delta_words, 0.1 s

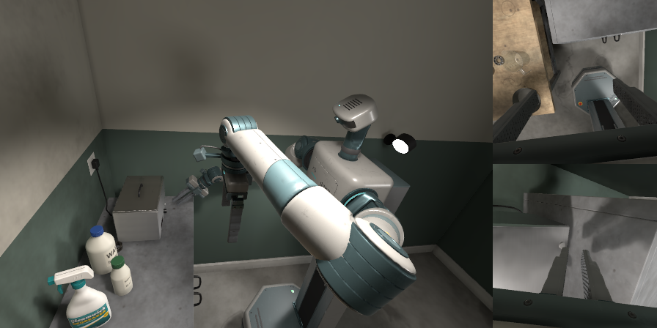R -271 862 1006, -74 66 -14, 64 75 13, 22. L 9 468 494, 0 100 0, -19 0 98, 128. Camera 906, 6 50 86, 99 -12 0

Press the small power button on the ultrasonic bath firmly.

R left 4 down 2 near 1 L tipaway 0
